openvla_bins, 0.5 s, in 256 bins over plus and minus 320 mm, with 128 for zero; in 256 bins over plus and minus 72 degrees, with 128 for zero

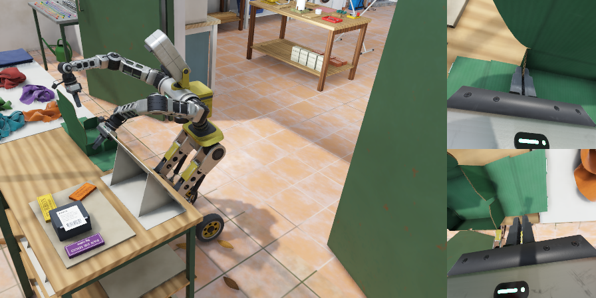R -801 -244 2118, 18 89 43, -62 -24 75, 6. L -639 -13 1897, -62 78 -3, -62 -47 63, 2. Base. Camera 1114, 6 -84 -55

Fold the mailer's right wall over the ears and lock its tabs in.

104 135 153 105 133 122 0 129 129 127 136 125 133 0 128 128 128
